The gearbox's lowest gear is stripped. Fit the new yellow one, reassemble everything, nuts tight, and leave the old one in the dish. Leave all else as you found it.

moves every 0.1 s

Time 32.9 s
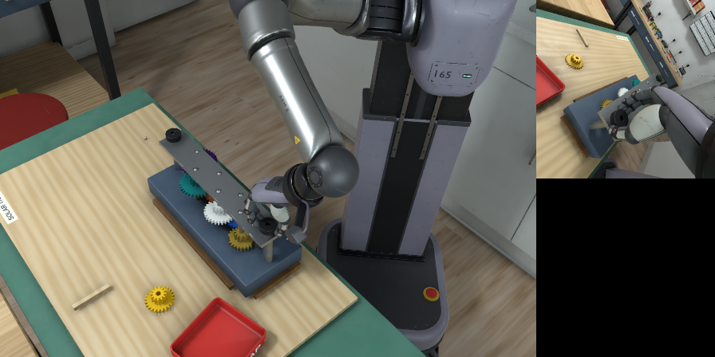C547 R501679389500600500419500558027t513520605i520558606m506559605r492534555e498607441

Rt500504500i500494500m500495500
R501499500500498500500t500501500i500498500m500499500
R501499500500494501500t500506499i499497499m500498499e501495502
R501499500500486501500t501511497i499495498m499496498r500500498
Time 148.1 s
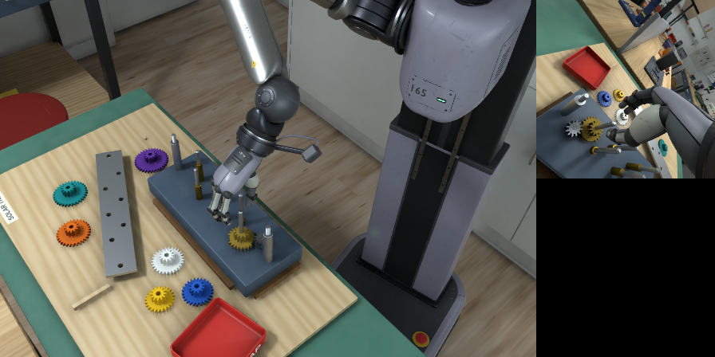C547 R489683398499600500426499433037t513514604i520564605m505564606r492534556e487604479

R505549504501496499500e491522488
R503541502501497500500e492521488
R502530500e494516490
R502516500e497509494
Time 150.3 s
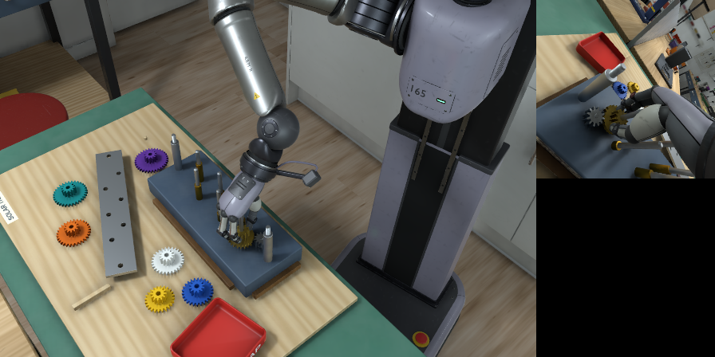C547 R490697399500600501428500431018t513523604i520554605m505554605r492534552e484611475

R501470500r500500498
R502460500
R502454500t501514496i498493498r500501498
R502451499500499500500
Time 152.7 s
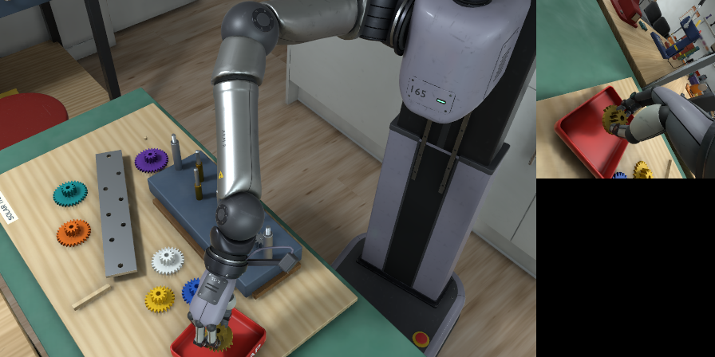C547 R482700353500600500450500413018t513523604i520554605m505554606r492536547e494621440

R501514500
R501517500
R501517501
R501513501
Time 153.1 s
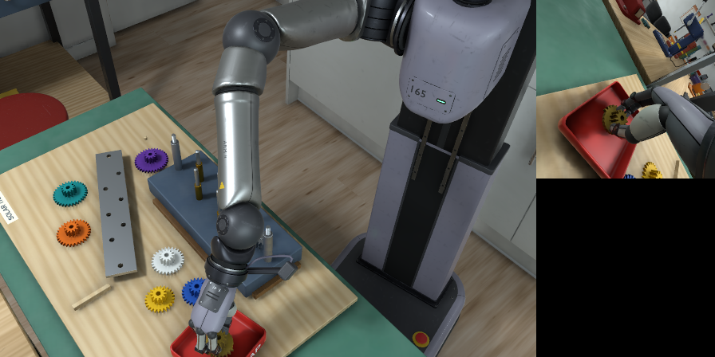C547 R482706353500600500450500413018t513523604i520554605m505554606r492536547e495624438

R501508500
R502504500
hold
hold
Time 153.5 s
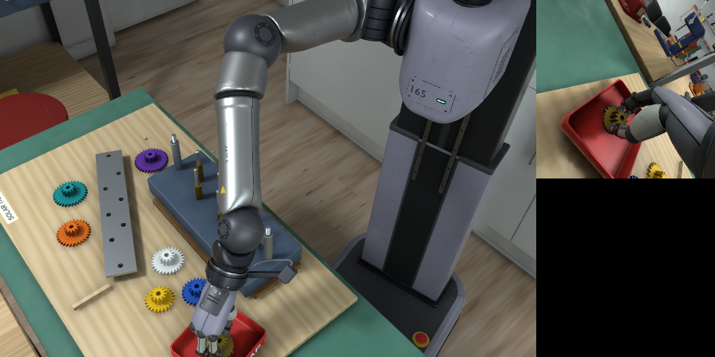C547 R482708353500600500450500413018t513523604i520554605m505554606r492536547e495625438

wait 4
R502499501
hold
hold
hold
Rt501511497i499494498
R501498500t500505499i499497499m500497499
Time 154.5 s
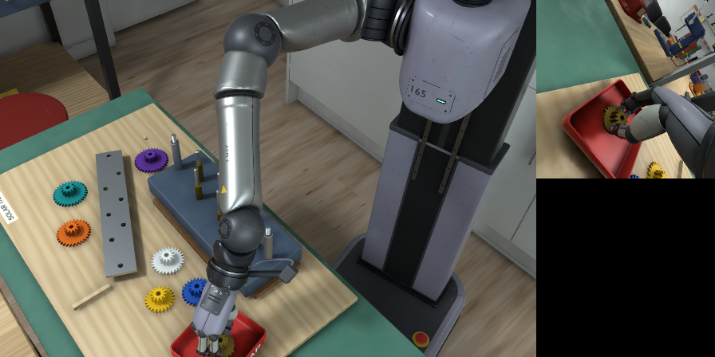C547 R482708353500600500450500413019t513523604i520554605m505554606r492536547e495625438

Rt500499500i500501500m500501500
Rt500499500i500502500m500502500
Rt500498500i500503500m500503500
R501497501t500497500i500504500m500504500
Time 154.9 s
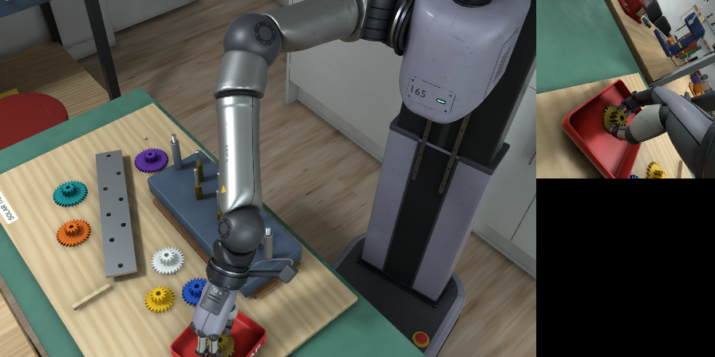C547 R482708353500600500450500413024t512520604i520557605m505556606r492536547e495625438

R501487501500501500500t500492500i500508500m500510500r500499503e498494504
R498478503500502500500t500494500m500508499r500499504e496490508
R486477513500505500500t500497500m500504499r500499504e491488516
R472484524500507501500i499501500r500499504
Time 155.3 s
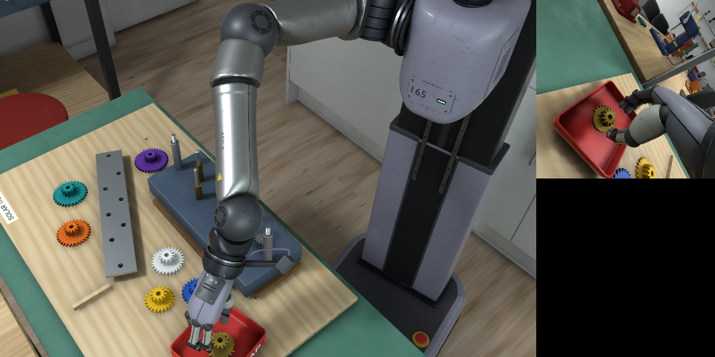C547 R480702354500600500448500414037t512514604i521564605m505564605r492535551e493622441

R460493534500510500500r500499504
R455500537500510500500
R456505537500510500500r500499502
R460507534500509500500e487506524
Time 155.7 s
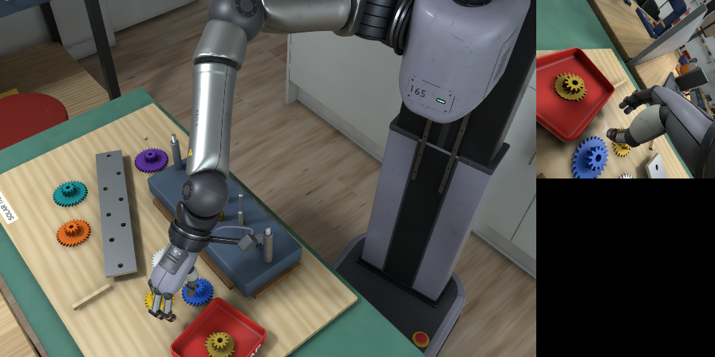C547 R463702368500600500438500422037t512515604i520564605m505564605r492534555e488620450

R467507528500508500500
R474506522501506500500
R485503514
hold
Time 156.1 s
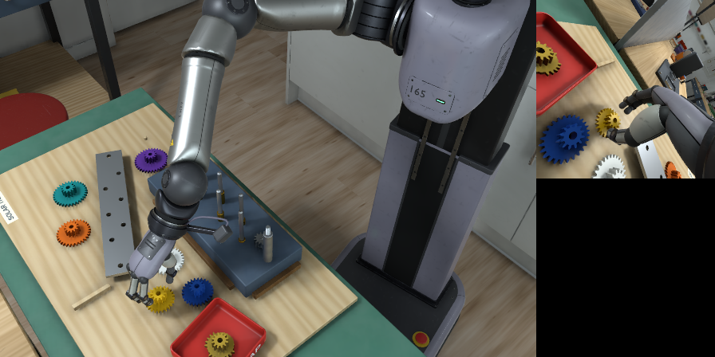C547 R455704375501600500433501426037t512515604i520564605m505564605r492534555e485622455

R500499502500501501500
hold
R501499500
hold
R501501500t500504500i500496500m500496500
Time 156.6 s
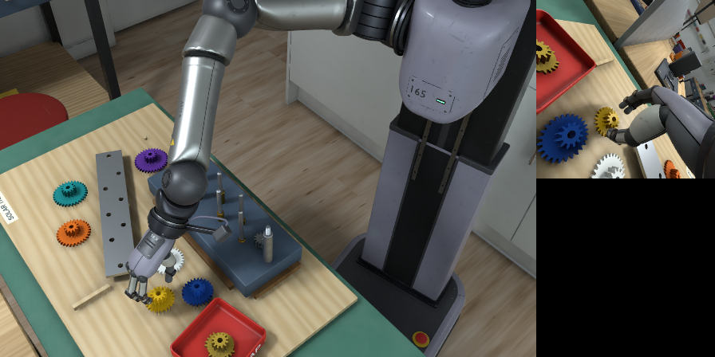C547 R454704375500600500432500427037t512515604i520564605m505564605r492534555e485622456

R501508499t500505500i500495500
R501516498t500505500i500495500m500496500
R501515498t500504500i500495500m500496500
Rt500504500i500495500m500496500
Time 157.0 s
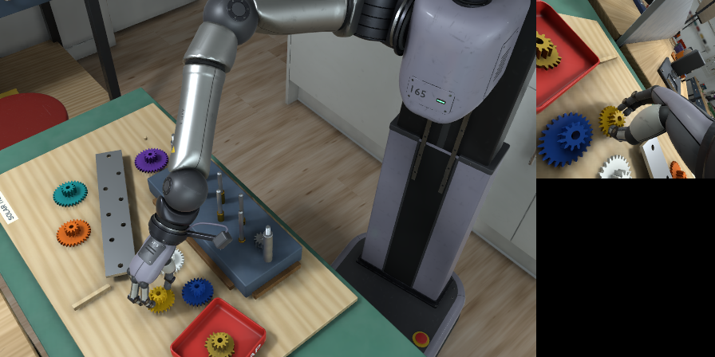C547 R454708375500600500432500427028t513519604i520559605m505560605r492534555e486624454

Rt500504500i500495500m500496500
R501499501t500499500i500495500m500496500
Ri500501500m500498500
Rt501509498i500497499m500498499
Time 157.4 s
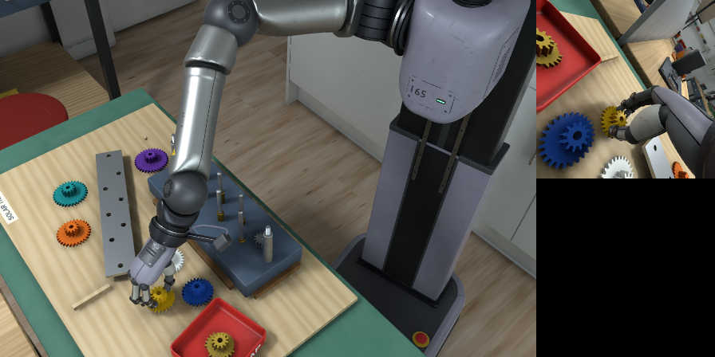C547 R454709375500600500432500427023t512519605i520555606m505555605r492534555e486625454

Rt502518495i499494498m500495498r500500498
Ri499492498
R501497500i499491498m500494498r500500497
R501493500t501513497m500493498
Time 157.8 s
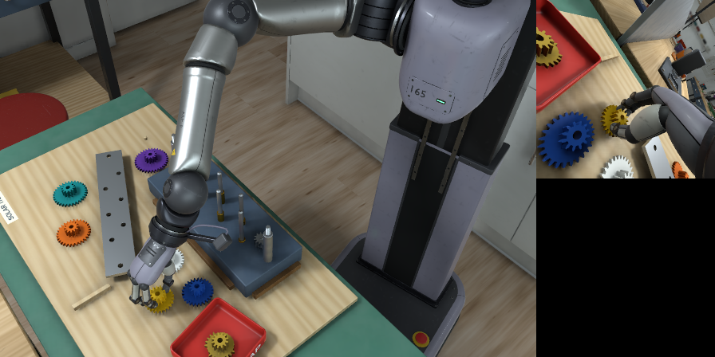C547 R454709375500600500432500427019t513524604i520555605m505556605r492534554e486625454

R503484501i498491497r500500498
R506474503r500500498
R516466510500501500500
R527461518t501514496i499493498m500495498r500500498e497473529
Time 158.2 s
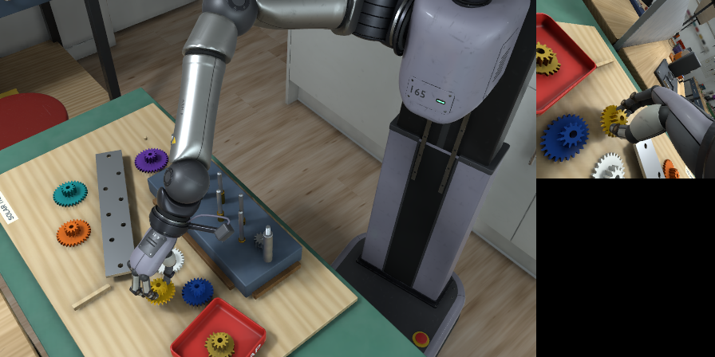C547 R456702376500600500432500427019t513523604i520554605m505554605r492534551e486620457

R535459524500502500500
R539458526t501516495i498492497m500494497r500501498
R540459527500502500500t502518494i498490497m500493497
R540459527t502520493m500492496r500501498
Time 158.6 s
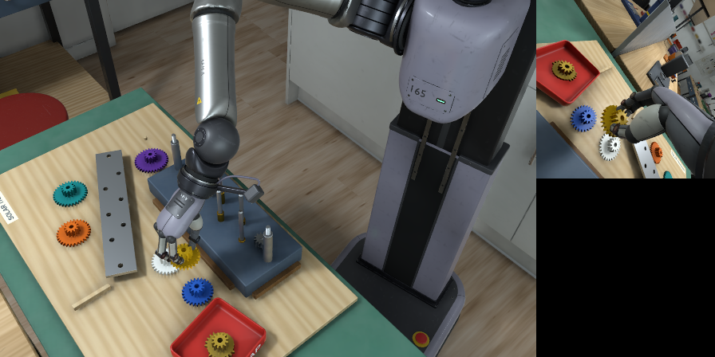C547 R468687384500600500430499428018t512523604i520554605m505555605r492534549e485610469

R540459527501502500500i498489497
R539461527r500501499
R539472526501502500500e504489527
R536486525
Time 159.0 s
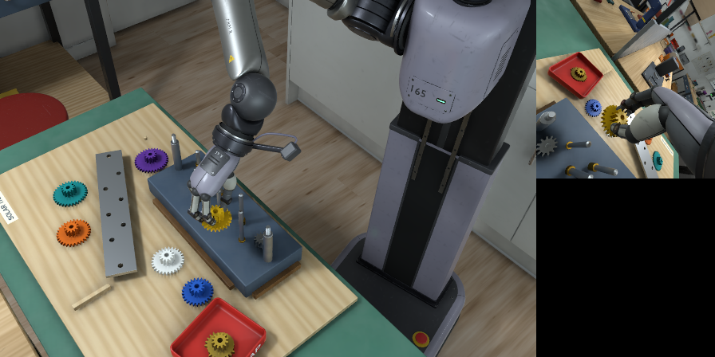C547 R482674394499600500429499430018t512524604i520554606m505555604r492535547e487603480

R529500519
R519508512500501499500
R511508506t502515495i498490496m500493497r500501500
R505505502t502512497i498491497m500494498
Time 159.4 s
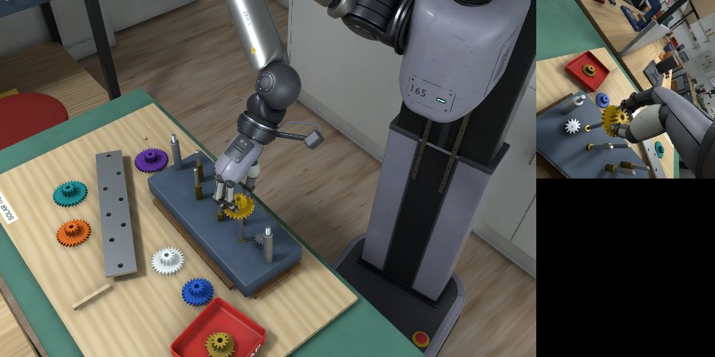C547 R490675399500600500428500431018t512524604i520554605m505555604r492536547e487603483

R502501500501500500500
R501500500
Rt501514496i499492497m500495498
hold
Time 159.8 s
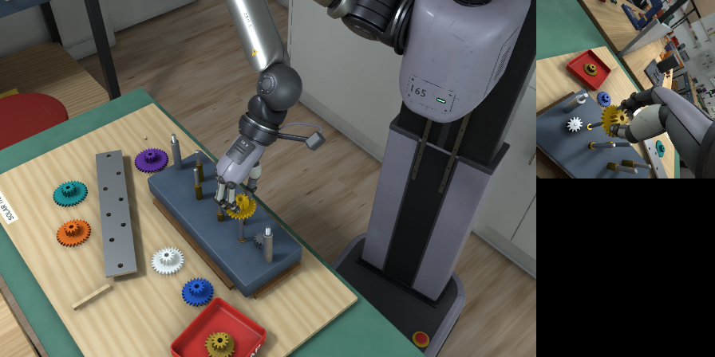C547 R490676399500600500428500431018t513523604i520554605m505554604r492536547e487603483

R501501499
R501503499500499500500
R501506499
R501511500
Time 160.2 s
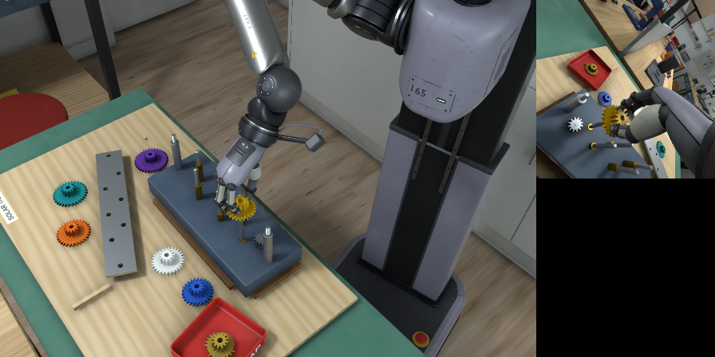C547 R490677399500600501428500430018t512523604i520554605m505555604r492536547e487603483

R501521500
R501532500
R501538499
R501539500
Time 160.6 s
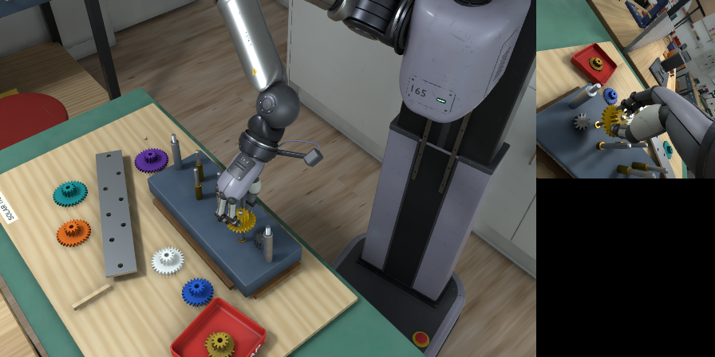C547 R490685399500600501429500430018t512523604i520554605m505555604r492536547e485607479

R501532500
R501523500
R501514500
R501510500
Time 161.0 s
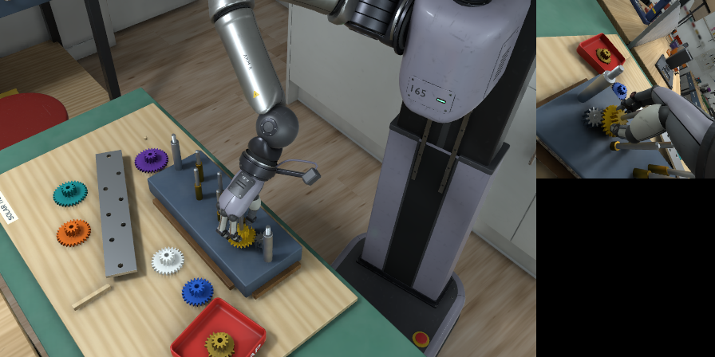C547 R490696399500600501429501430018t512523604i520554605m505555604r492536547e484611475

hold
hold
R501500500
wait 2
Rt501507498i499496499m500497499
R501499500t500499500i500499500m500499500
Rt500498500i500501500m500501500
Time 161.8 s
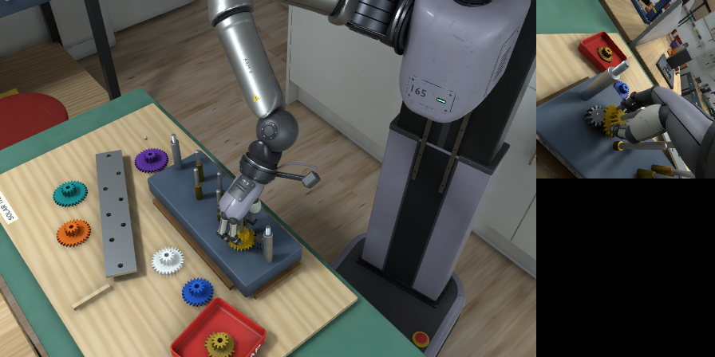C547 R490698399500600501429500430021t512522604i521554605m504555605r492536547e484611474

Rt500498500i500503500m500503500
Rt500497500i500504500m500504500
R502497500t500494500i500508500m500508500r500499502
R501486500r500498505
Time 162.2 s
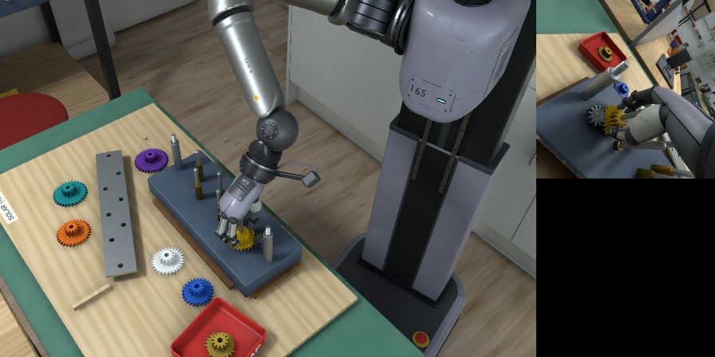C547 R490697399500600501429500430031t512517604i521561605m504561605r492536548e484611474

R501471499500501500500i499505500m501504500r500498506
R500456498500503500500r500499505
R498447496500505500500t501499500r500499503e508480516
R492444490500506500500r500500502
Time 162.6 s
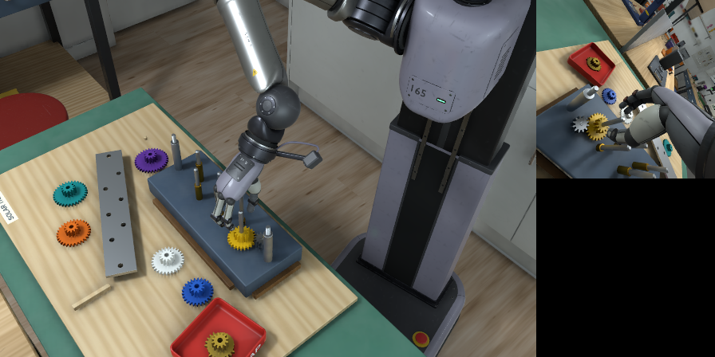C547 R489682399500600500426500433036t512515604i520564605m505564605r492534554e486605479

R485450483500506500500
R479480475500506500500r500500501
R476514470500506500500
R475542470500506500500
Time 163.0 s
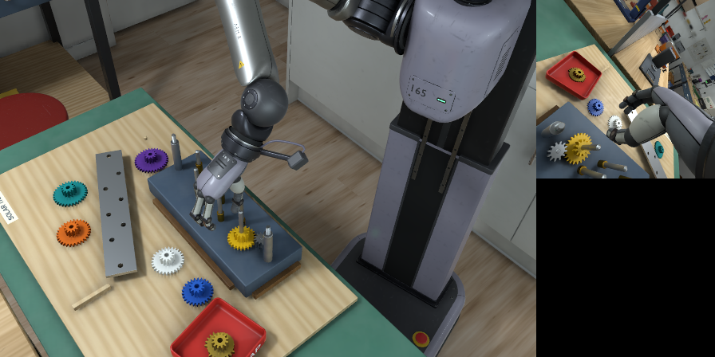C547 R481678390501600500421501439037t513515604i520564605m505564605r492534555e488602475

R476553472500506501500
R478556476500506501500e496530460
R481554479499506501500
R484546482499505501500
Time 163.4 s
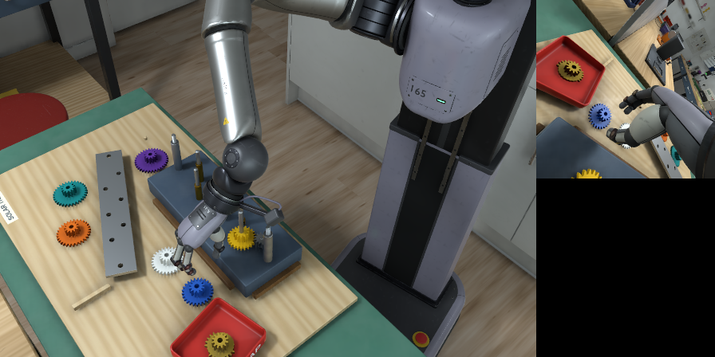C547 R473697382500600501417501445037t513515604i520564605m505564605r492534555e487611460

R488536486
R493522491500502500500
hold
hold
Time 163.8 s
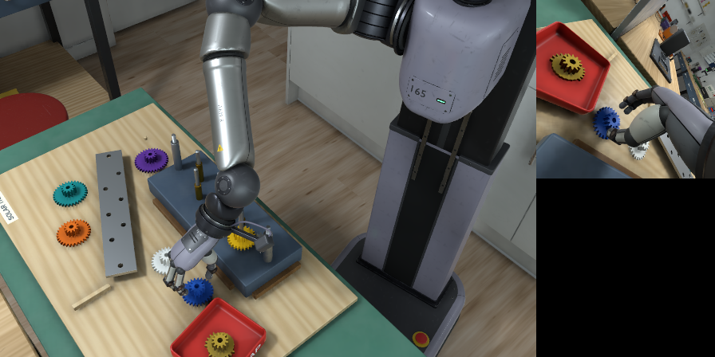C547 R470704378500600501415501447037t513515604i520564605m505564605r492534555e488617453

hold
hold
R501508500t500505500i500496500m500496500
R501516501500501501500
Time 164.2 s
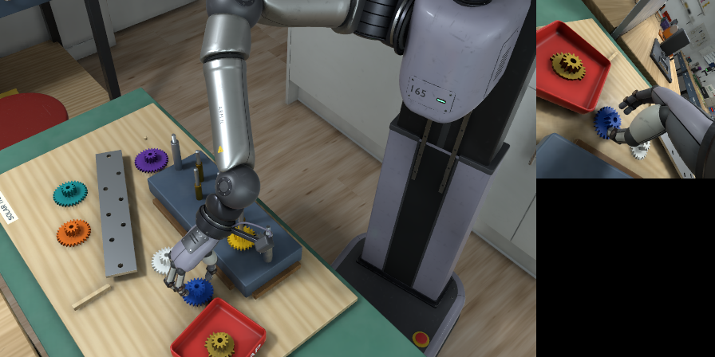C547 R471706379500600501415501447033t513517604i520562605m505562605r492534555e488618453

R502515501i500496500m500496500
Rt500504500i500496500m500496500
Ri500496500m500496500
Rt500503500i500496500m500496500
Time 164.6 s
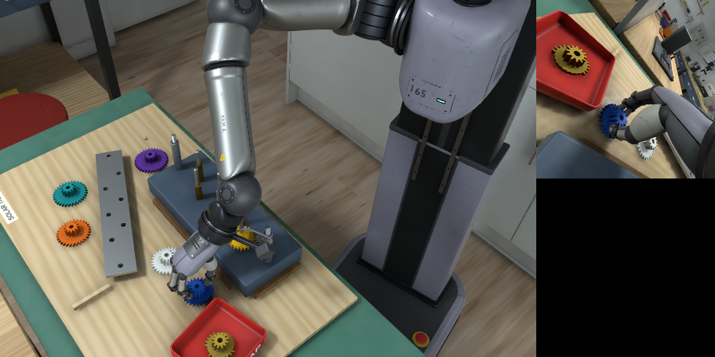C547 R471709379500600501415500448024t513521604i520557605m505557605r492534555e488620452

Rt500504500i500496500m500496500
Rt500499500i500501500m500496500
Rt500507498i500497499m500498499
Rt501515496i499493498m500495498r500500498
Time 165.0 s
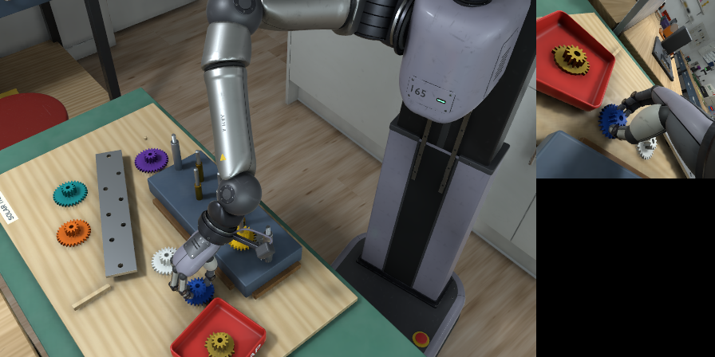C547 R471709379500600501415500448021t513522604i520556605m505555605r492534555e488620452

R501497500
R501493500r500500497
R502484501499501500500t501514496i499492498m500494498
R504474504m500493497r500500498
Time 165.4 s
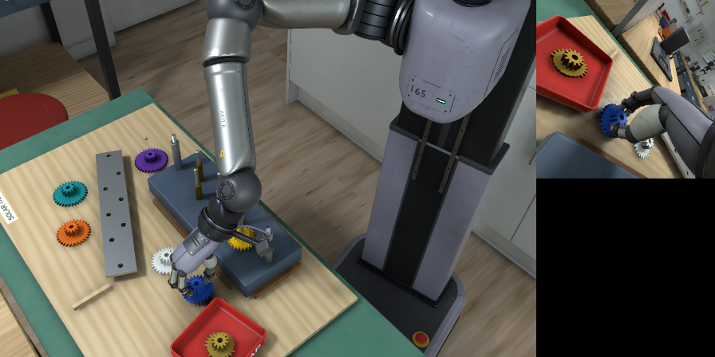C547 R471706379500600500415500448019t513524604i520556605m505555605r492534552e488618452

R508463512500502500500i499491498r500500498e498480520
R513455519500503500500t501514496r500500498
R516450524500504500500t501516495m499493497r500500498
R518448526500504500500t502518494i498491497m499492497r500500498
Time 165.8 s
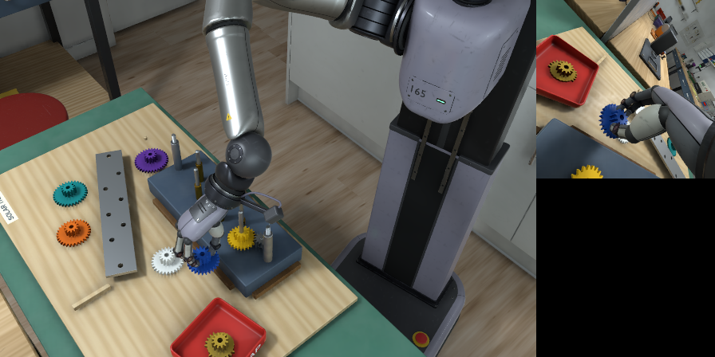C547 R475690385500600499413499451018t513524604i521555605m505555604r492534550e487610461

R518448526501504500500t502519494i498490497m500491497r500501498
R519450527501504500500e504477535
R521459532501505500500r500501499e503483536
R524471538501504500500r500501499e502490538
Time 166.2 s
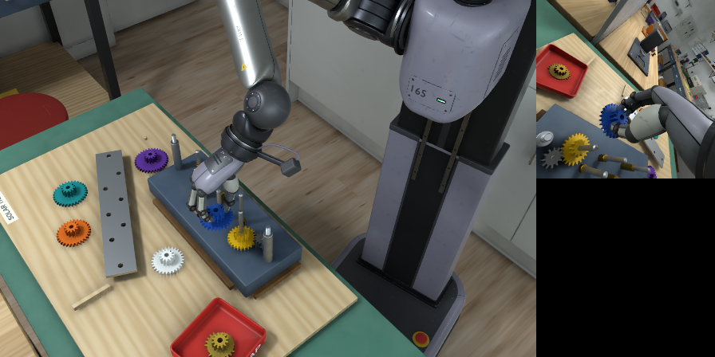C547 R481674395500600500410499456018t513524604i521554605m505554605r492535548e488601473

R526487540501504500500
R525500538501503500500
R519509528501503500500
R513511518
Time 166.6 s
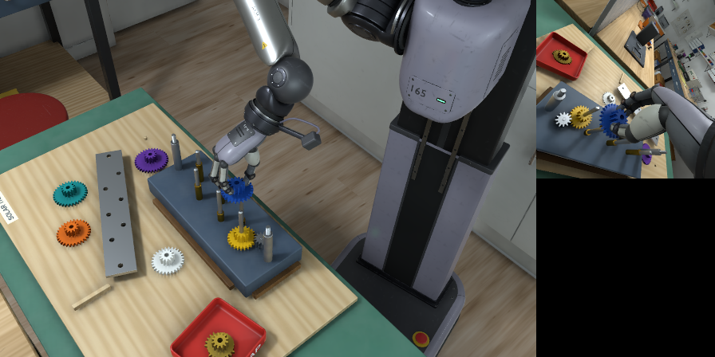C547 R489674408499600500409499459018t513524604i521554605m505554605r492536547e489601484

R507508508
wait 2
R501500500
hold
R501500500500501500500
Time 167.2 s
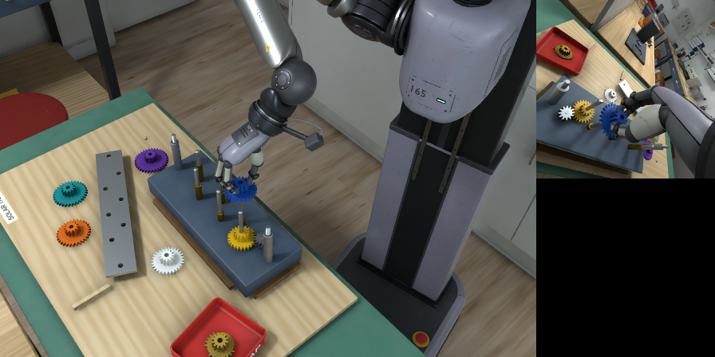C547 R490676409500600500409500459018t513524604i521554605m505554605r492536547e488601484

R500501500
R500503500500501500500
R500506500
R501510500
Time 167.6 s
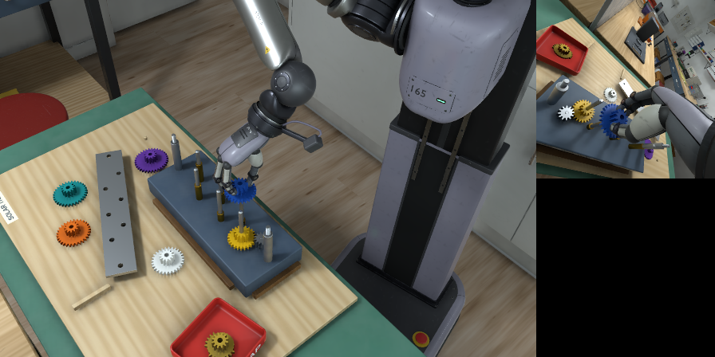C547 R489677409500600500408500460018t513524604i521554605m505554605r492536547e488601484

R501519500
R502528499
R501534499
R501534500e493516485
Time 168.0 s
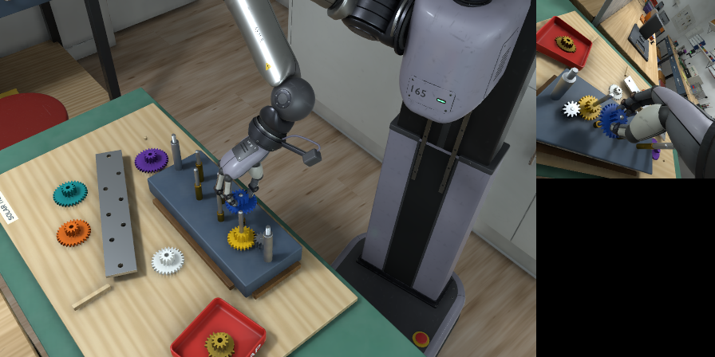C547 R489684409500600501408500460018t513524604i521554605m505554605r492536547e487604479

R501528500
R501520500
R501514500
R501510500
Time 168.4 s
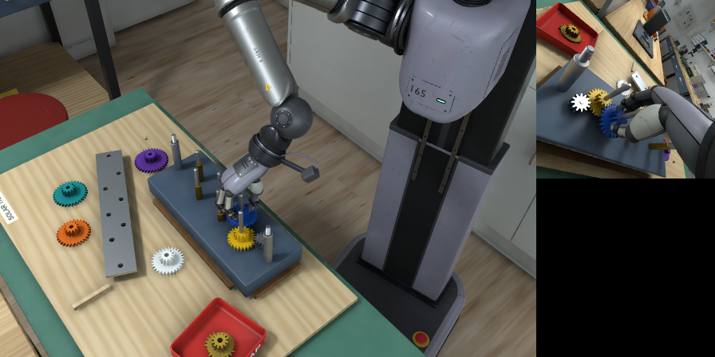C547 R489694409500600501408500460018t513524604i521554605m505554605r492536547e485608476

hold
hold
hold
Rt502514496i498493498m500493497
